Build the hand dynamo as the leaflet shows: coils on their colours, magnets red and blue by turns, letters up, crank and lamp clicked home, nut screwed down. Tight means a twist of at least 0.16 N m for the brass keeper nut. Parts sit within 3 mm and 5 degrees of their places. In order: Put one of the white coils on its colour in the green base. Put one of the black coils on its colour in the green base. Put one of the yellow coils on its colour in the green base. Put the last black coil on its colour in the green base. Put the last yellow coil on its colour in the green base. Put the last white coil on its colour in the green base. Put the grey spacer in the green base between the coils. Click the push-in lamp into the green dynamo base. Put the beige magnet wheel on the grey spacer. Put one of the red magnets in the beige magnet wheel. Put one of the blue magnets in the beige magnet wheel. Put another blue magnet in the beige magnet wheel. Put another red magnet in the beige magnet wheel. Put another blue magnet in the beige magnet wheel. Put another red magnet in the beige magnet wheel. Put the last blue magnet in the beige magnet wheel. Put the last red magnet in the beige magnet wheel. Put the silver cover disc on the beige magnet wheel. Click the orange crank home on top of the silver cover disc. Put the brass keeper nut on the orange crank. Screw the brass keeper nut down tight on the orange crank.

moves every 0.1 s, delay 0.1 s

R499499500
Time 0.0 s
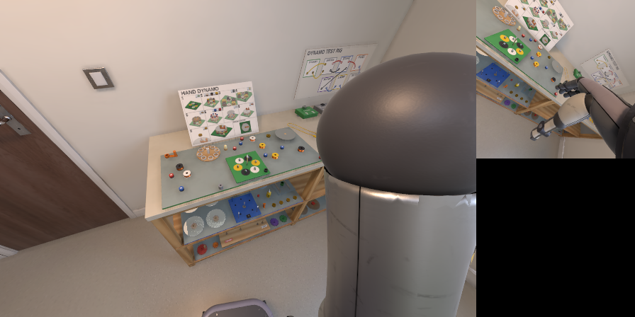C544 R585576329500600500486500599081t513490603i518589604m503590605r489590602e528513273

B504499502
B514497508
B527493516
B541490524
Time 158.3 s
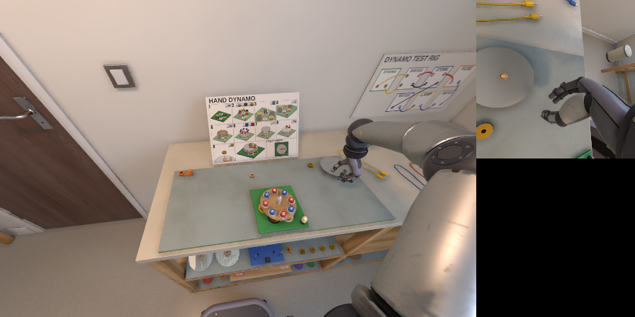C544 R601616354467589532564546438024t513521604i519558606m506558605r491534555e579536286

R544517518510534506500e521546508
R532516512508525504500e514535504
R517511507
R508506503503507500500
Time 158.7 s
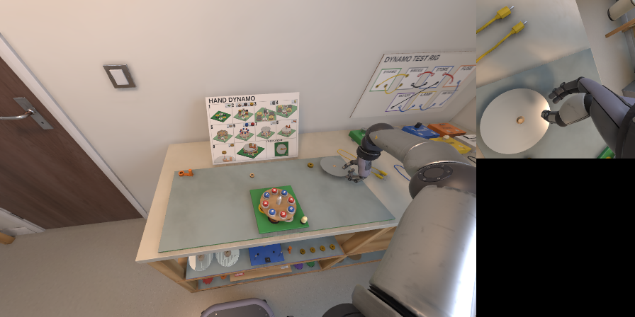C544 R614621360476583551535556425024t513521604i519558606m506558605r491534555e587551288

hold
R500499500
hold
hold
hold
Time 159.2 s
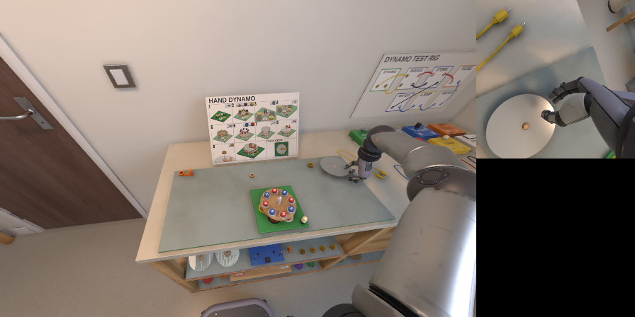C544 R616622361478582553532557424024t513521604i519558606m506558605r491534555e588554289

hold
R498498499
hold
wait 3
R499506500
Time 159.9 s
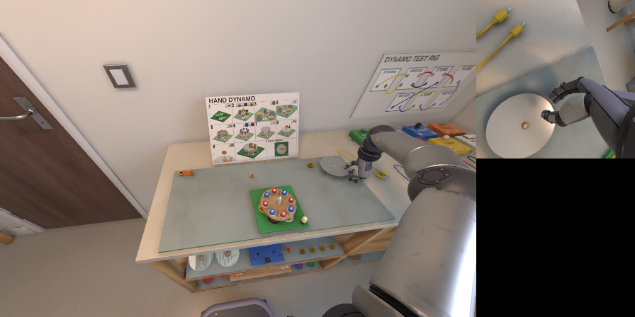C544 R616622361478582553532557425024t513521604i519558606m506558605r491534555e588554288

R498511502
R497513503
R497509505
R496504507
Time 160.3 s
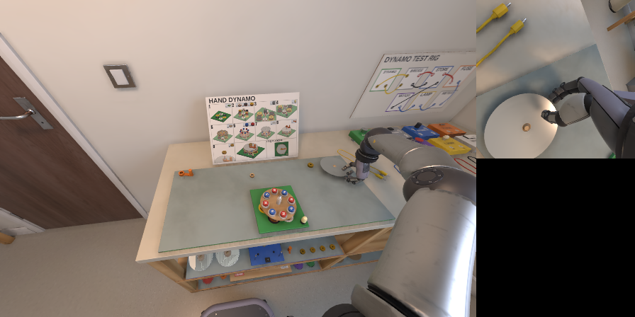C544 R615625362478582553532557425024t513521604i519558606m506558605r491534555e588555289

R495501508501500501500i500498500m500499500
R497498506505500502500t500505499i500496499m499497499r500500499
R499496501509500504500t500503500i500496500m500496500r501500500
R502494496515500506500i500497499m500498499
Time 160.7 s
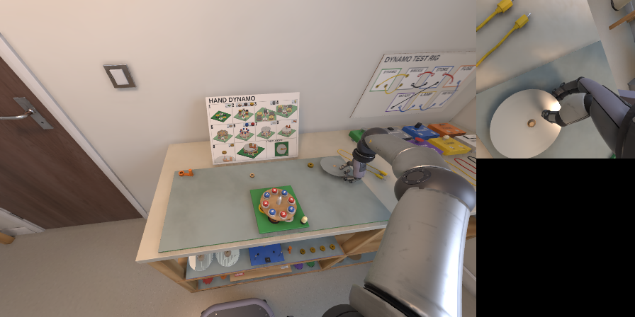C544 R614626364477581555531559426020t513523604i519555605m505556605r491534555e587557291

R502494494519500508500t500505499i500496499m500497499r500500499
R501495493522500509500t500504500i500496500m500496500r499500500
R500496494524500510500t500502499i500499500m500499500
R500497495524500510500t500505499i500498500m500498500r500500499
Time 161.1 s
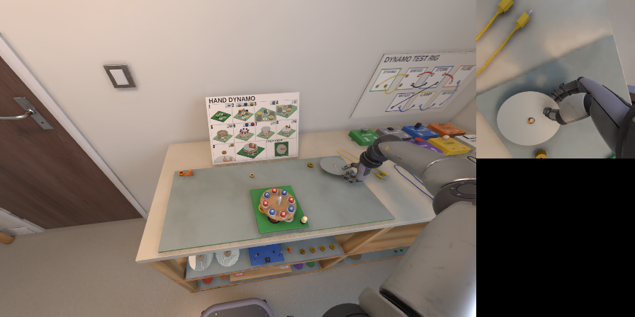C544 R615624363471566569526575439012t513527604i519551605m505552605r491534555e594554282

R499497496524500510500t500503500i500495500m500496500r500500501
R499498497523500509500t500501501i500496500
R499499498521500509500t500501501i500496500m500496500r500500501
R498500499517500507500t500502500i500495500m500496500
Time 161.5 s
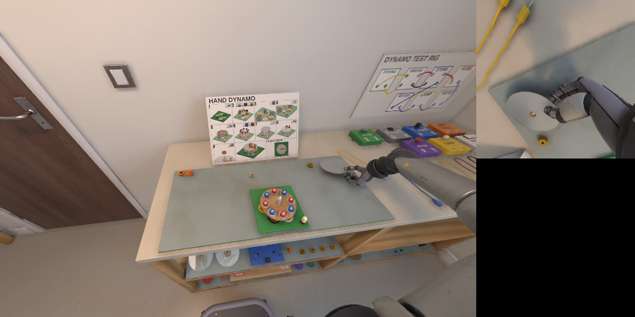C544 R615623363465543583517590461006t513530604i520547605m505548605r491534556e604559268

R498500499512500505500t500504500m500496500
Rt500504500i500496500m500496500
R498497500t500504500m500496500
R499491499501499500500t500502499i500498499m500499499
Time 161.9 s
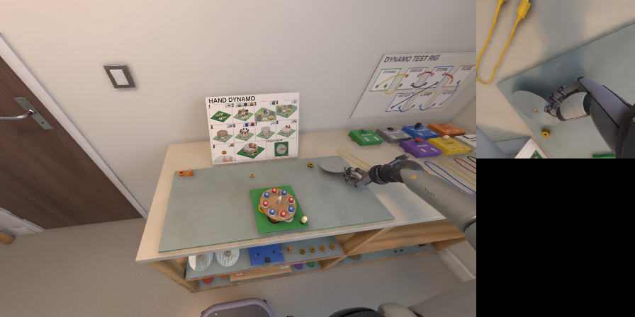C544 R615622363463530588511596473000t513532605i520544606m506544605r491534556e608567261

R497483499500498500500t501507497i499495498m499498498r500500498
R488473495501491500500t501512495i498494497m499496497e497476500
R478466490502483501500r500500497e491456502
R466465484503473502500i498494498m500495498e486447504
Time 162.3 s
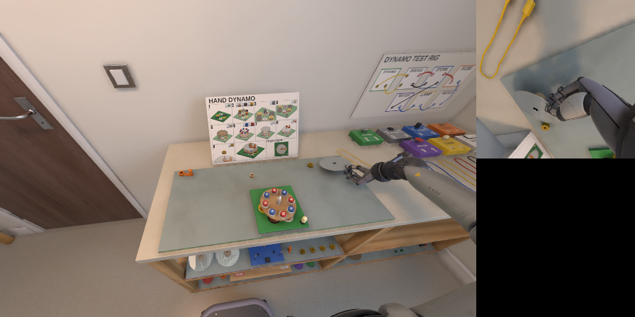C544 R613617362459529586512596474000t513533604i520542605m505544604r491534554e608565260

R456468479504465503500r500500498e487457504
R449474477504459503500r500500498e491475503
R444478477504455504500r500500498e498496502
R441483477504453505500e504515503
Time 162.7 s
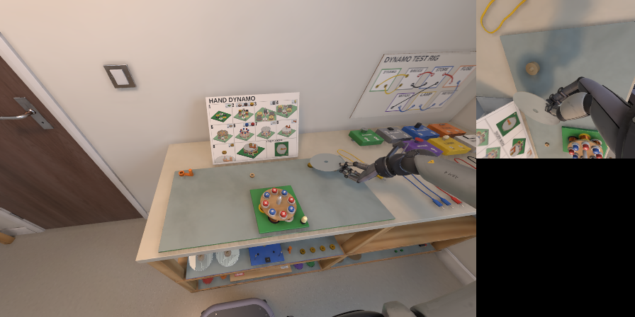C544 R599608355430525567518597483000t513533604i519542606m505544605r491534551e604551261

R440487478503453506500r500501498e506526507
R440491477502453506500e504528514
R441493477501454506500e498519521
R440496477501454506500r500501498e493513527
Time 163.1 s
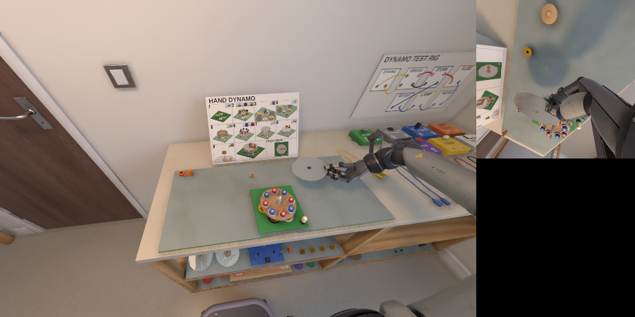C544 R579603347405518524518598495000t513533604i519542606m505544605r491535549e605556262

R439498477500454506500e487505533
R439503478500455506500e482501539
R440509479499456506500e477499541
R450514482499464505500e479502537
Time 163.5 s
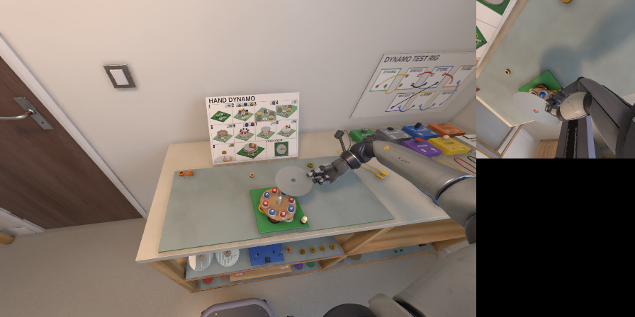C544 R561603338404513476512599503000t513533604i519542606m505544605r491536547e602558272

R463518487499474503500e484507528
R479515492499485502500e491508516
hold
hold
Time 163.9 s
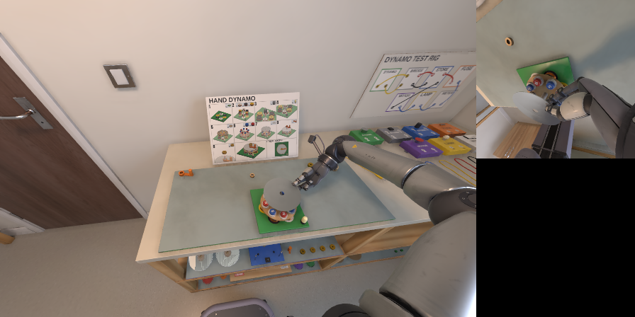C544 R550608333414509449508600504000t513533604i519542606m505544605r491536547e596559281

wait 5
R499500500
hold
hold
hold
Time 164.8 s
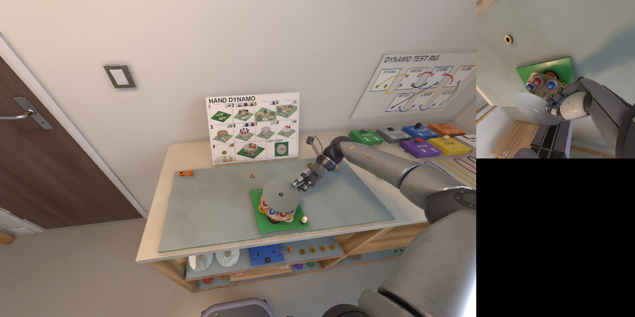C544 R549609333415508448507600504000t513533604i519542606m505544605r491536547e596560282

R499502500498501496500
R499505500497501492500
R499508500498501490500
R498510499500501491500
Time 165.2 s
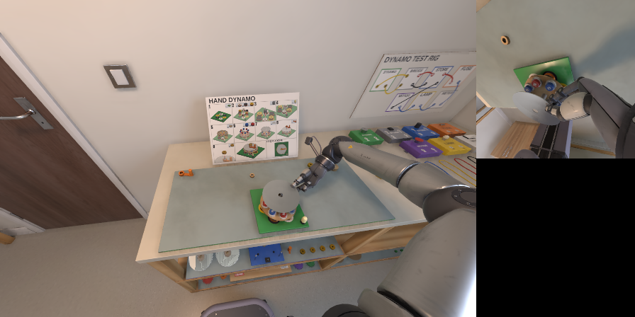C544 R549610333415511448512599502000t513533604i519542606m505544605r491536547e595560283

R498510499
R499509499
R501506500
R502504501
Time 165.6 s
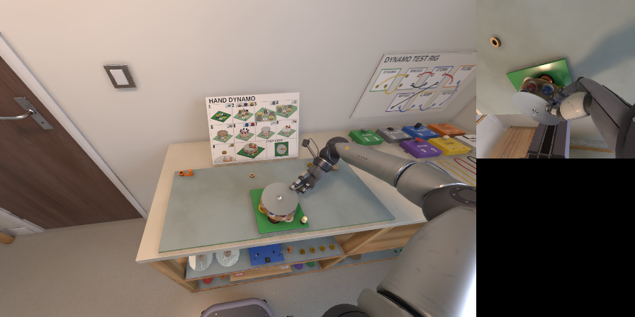C544 R549613333416517449518598503000t513533604i519542606m505544605r491536547e595559283

R502503501499500501500
R500504500498500503500
R500506500498500504500
R499507500498500504500
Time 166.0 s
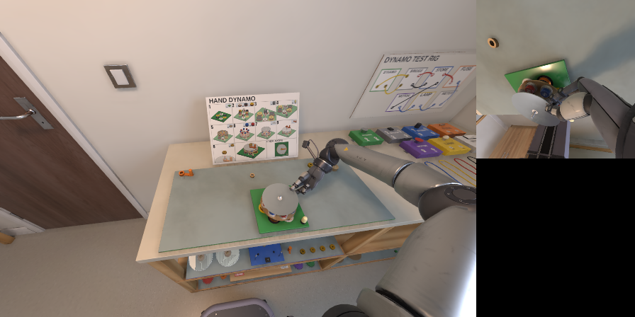C544 R550615334415515449516599501000t513533604i519542606m505544605r491536547e595560284

R499507500498500504500
R499506499498500504500
R499504499
hold
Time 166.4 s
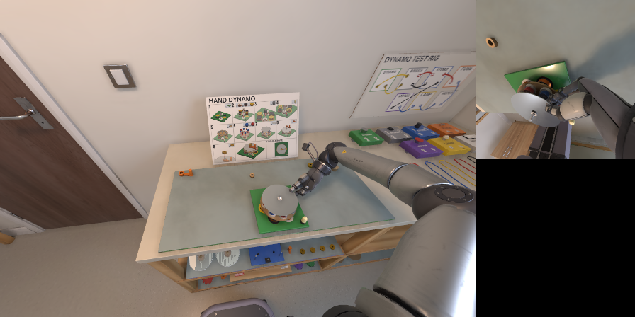C544 R550617334415510449512599499000t513534604i519542606m505544605r491536547e594562285

hold
hold
R500499498505499498500t502508497i499495498m499497498
R501498497511499495500t501503499i500498499m500499499
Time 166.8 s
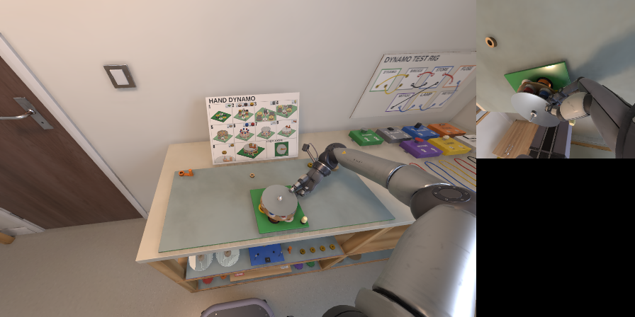C544 R550617334415509449511599499000t513533604i519542606m505544605r491536547e594562286

R501496497515499489500t500499500i500501500m500501500
R500496498515499484500t500498500i500502500m500502500
R499498499514499480500t500497500i500503500m500503500
R499500499513500478500
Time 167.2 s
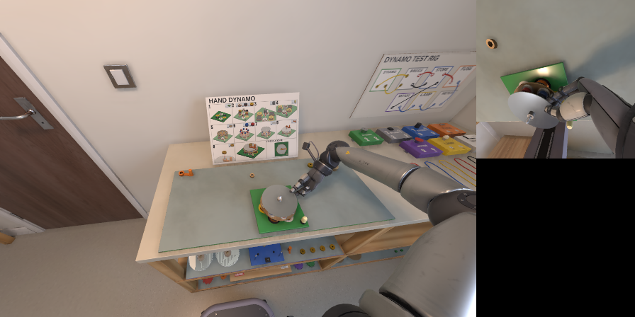C544 R550617333417526450522597513001t513531604i520544606m505545605r491536547e597560281

R499500500513500478500t500499500i499502500
R500499500513500478500t500501500e504491489
R502498501513500478500
R503497502513500478500
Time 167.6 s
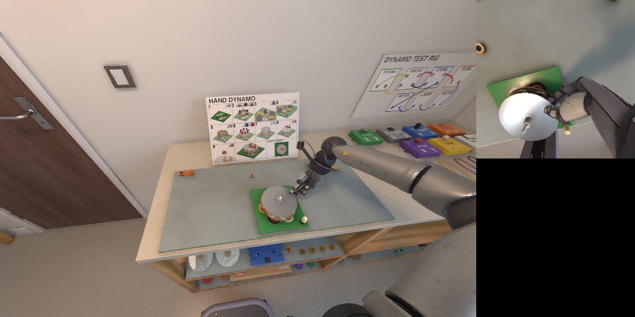C544 R550618333427551455544586526004t513530604i519546606m505547605r491536547e598556278

R505494503514500478500i500501500m500501500
R505491504513500479500
R504492503510500485500i501503500r500499503
Rt500499500m500501500r500499504
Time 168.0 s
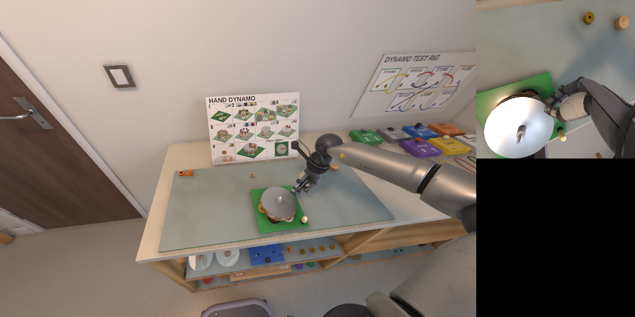C544 R553617335441573464562569538004t513531604i519547605m505548605r491536547e598553275

Rr500499505
Rr500499505
hold
R499499499
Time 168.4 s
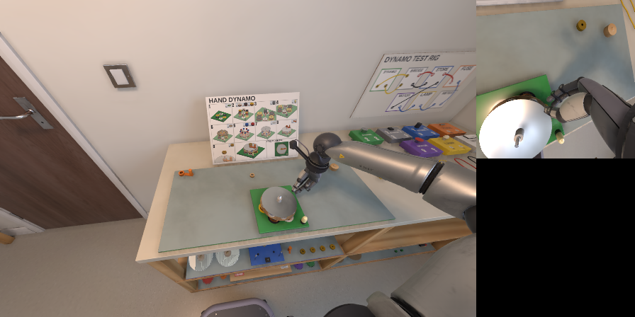C544 R553617335445576467565564540007t513530604i520549605m505549605r491534554e598551275

R496496500500499499500t500490501i500508500m500509501r500500501
R490491501500496498500t500487501i500512500m500513501
R477486506502491496500m500511500
R459483511504485494500t500494500
R443483515506480493500
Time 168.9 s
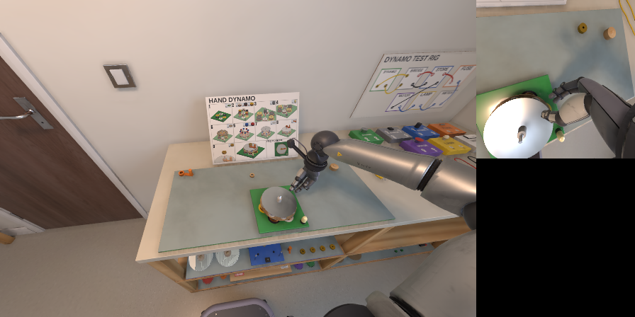C544 R551615336447578465565563542028t513520605i520559606m505560606r491534555e596549276

R433485518507476492500
R427488518508473492500
R425491518509472492500
R424493518511472493500
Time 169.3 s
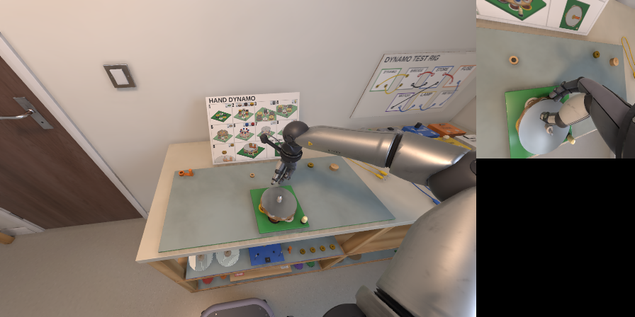C544 R533610341463584460558554561032t513518605i520561606m505562605r491534555e583541286

R425494518511472493500
R425496518512472494500
R425497517512472495500
R425499517512472497500
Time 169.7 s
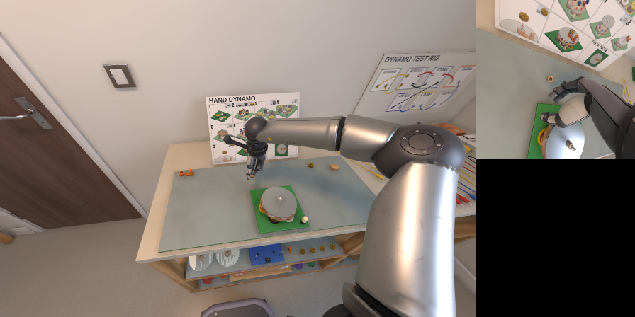C544 R511608346483591462539542582032t513517605i520561606m505562605r491534555e564538296

R426500517513472498500
R426502517513472499500
R427503517513472499500e446511510
R427505517513472500500
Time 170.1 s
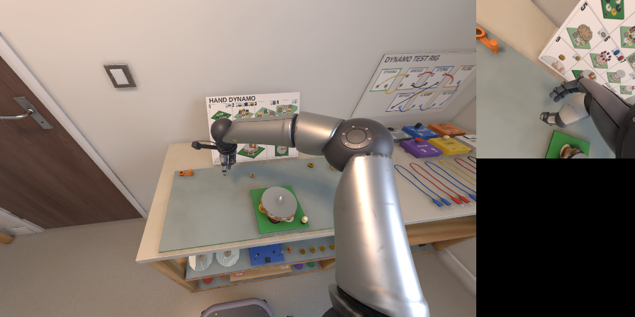C544 R488609352496596471513530595032t513517605i520561606m505562605r491534555e547539301

R428507517514473501500
R428510517514473502500
R430513517513473503500
R433519517512474504500
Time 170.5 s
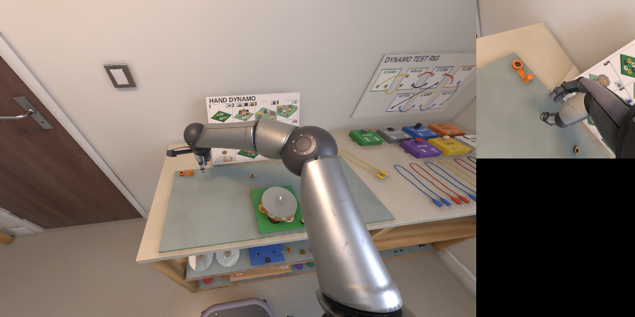C544 R465611358503599484484516597032t513517605i520561606m505562605r491534555e531545303

R438525516511475504500
R450529513510480504500
R466529509507486503500
R481523505
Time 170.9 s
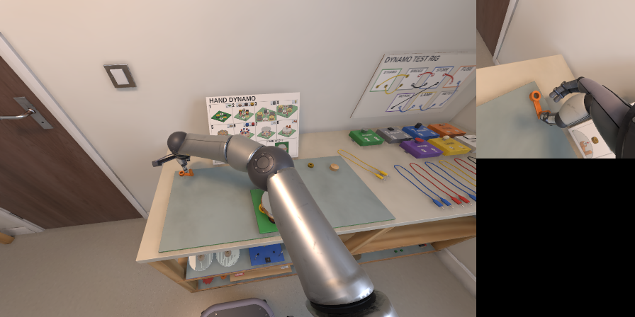C544 R445618363502600496457505590032t513517605i520561606m505562605r491534555e517558304

hold
R498506501501499501500
hold
hold
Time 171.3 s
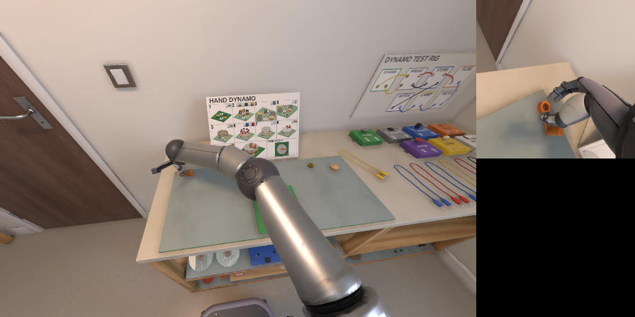C544 R440624364501600499451501587032t513517605i520561606m505562605r491534555e513564304

hold
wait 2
R500504499
R500509499t500502500i500498500m500497500
R500511499t500506499i500497500m500498500
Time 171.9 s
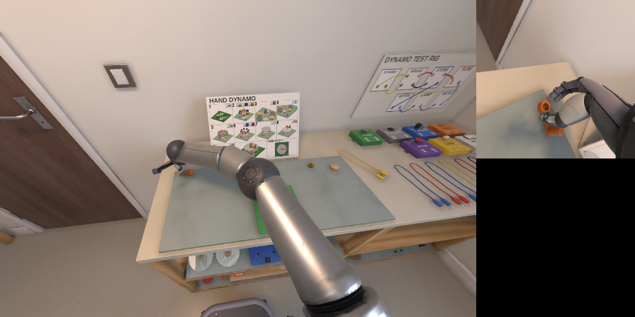C544 R440625365500600500451500587032t513517605i520561606m505562605r491534555e513564304

R500509499t500502500i500498500m500498500
R500506499
hold
hold
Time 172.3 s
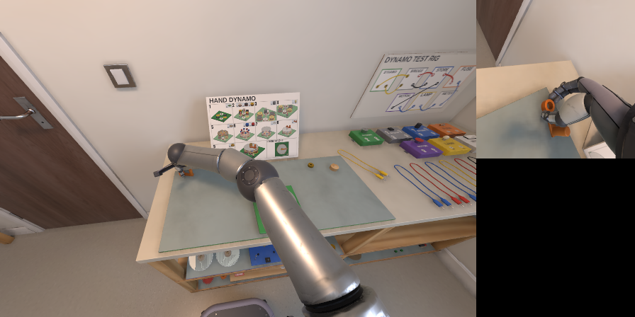C544 R440628365500600500451500587026t513520605i520559606m505559605r491534555e513566304

Rt500504500i500495500m500496500
Rt500505500m500495500
Rt500505500i500494500
Rt500501500m500495500
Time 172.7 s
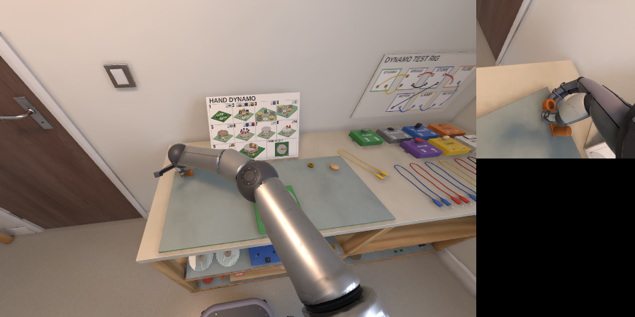C544 R440628365500600500451500587021t513522605i520556606m505556605r491534555e513566304

Rt500504499i500498499m500499500
Rt501509498i500497499m500498499r500500499
R500498499t501513496i499496498m500497498r500500497
R501490499t501511497
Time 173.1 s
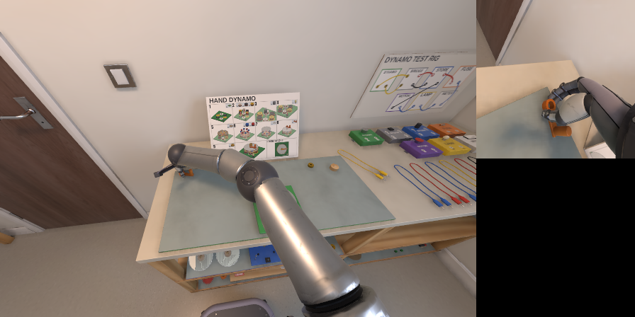C544 R440628365500600500451501587019t513524605i520555606m505555605r491534555e513566304

R504481498t501511497i499493498m500495498
R516470493501499500500r500500498
R530463486501497500500r500500498
R547462480500496500500r500500498
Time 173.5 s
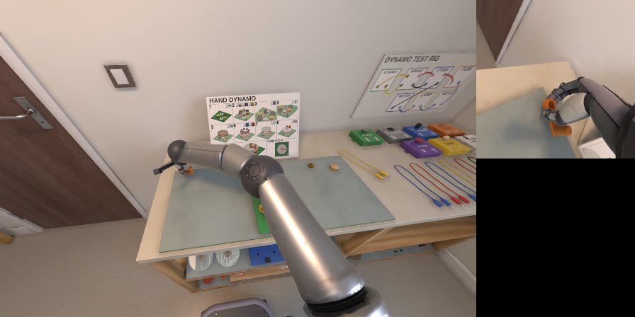C544 R443623364500600500451500587018t513525604i520555605m506555605r491534551e515562304

R558466475500496500500e566450498
R564473472499495500500r500501498e570455492
R566478471499495500500
R568482470499495500500
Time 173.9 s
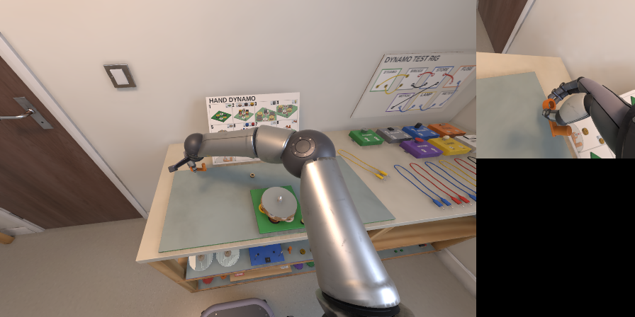C544 R460613357500600501447499585018t513524604i520554605m506555605r491534549e534547305

R569484470499495500500r500501498
R569487469499495500500
R569489470499495499500
R569491470499494499500
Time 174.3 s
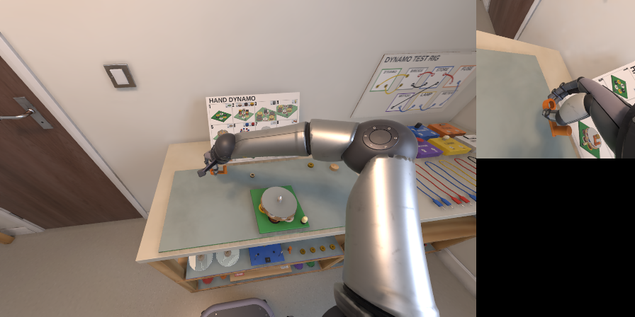C544 R481608348499600500442499582018t513524604i520554605m506555605r491536547e556539299

R569492470500494499500
R569494470500494500500
R569495469500495500500
R569497470499495500500
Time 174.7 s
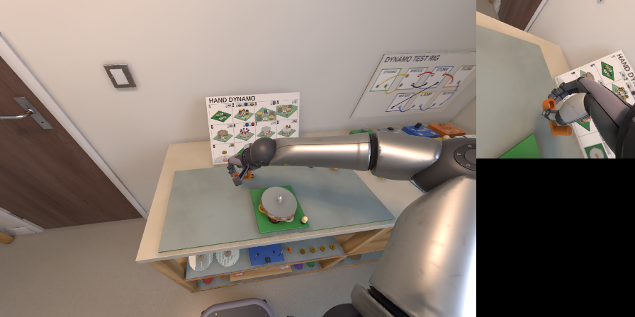C544 R503605340500600501438499578018t513524604i520554605m506555605r491536547e579539288

R569499470499495499500
R567502471499495499500
R563504472499495499500
R551507477499495499500
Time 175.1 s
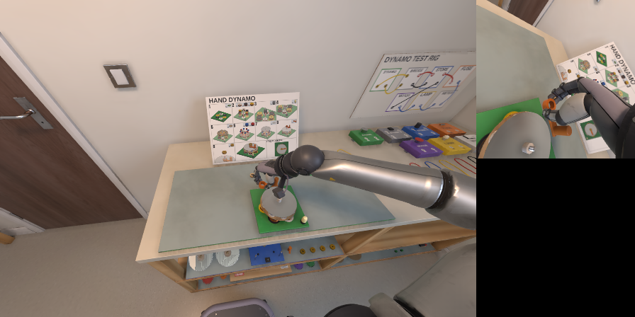C544 R525605331499600501434499575018t513524604i520554605m506555605r491536547e599551272

R537509482
R521508489
hold
hold
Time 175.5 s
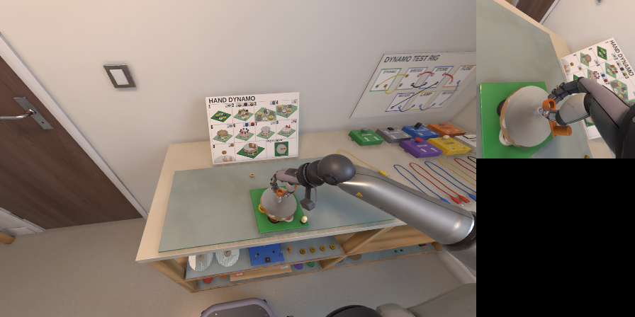C544 R537607326500600500431499572018t513524604i520554605m506555605r491536547e608568260

hold
hold
R501506500501500503500
R501512500502500505500
R501512499
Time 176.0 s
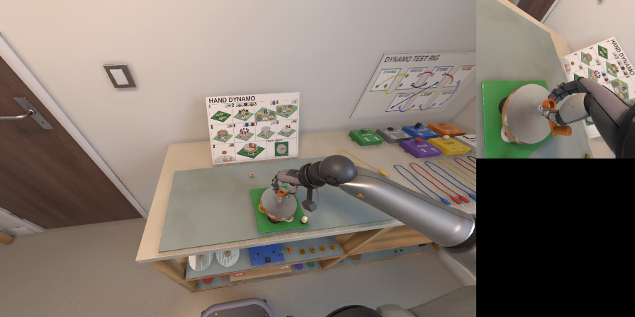C544 R537608325500600500431500572018t513524604i520554605m506555605r491536547e609570259

hold
hold
hold
hold
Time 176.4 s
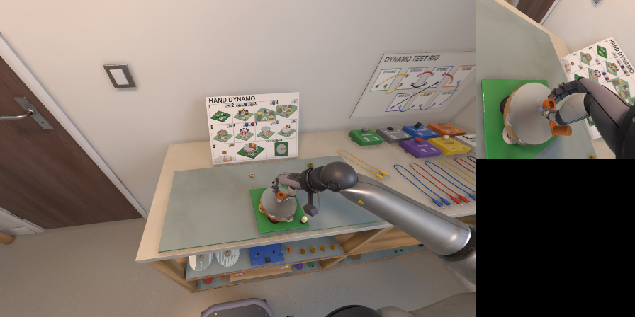C544 R538611325496600502431496572018t513524604i520554605m506555605r491536547e609574257

R499501500500500501500
R499501500500501502500
hold
hold
R499500500
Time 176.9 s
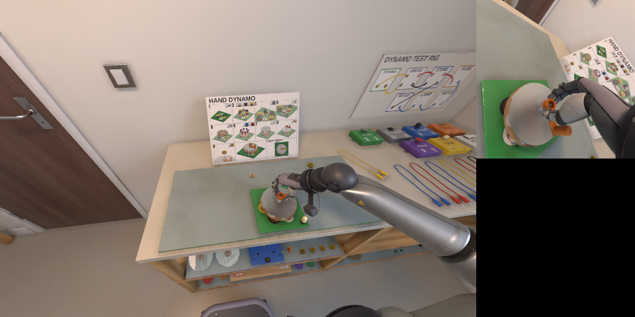C544 R538611325494600502432495573018t513524604i520554605m506555605r491536547e610575256

hold
hold
R499500500
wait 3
R498500500500500501500
hold
hold
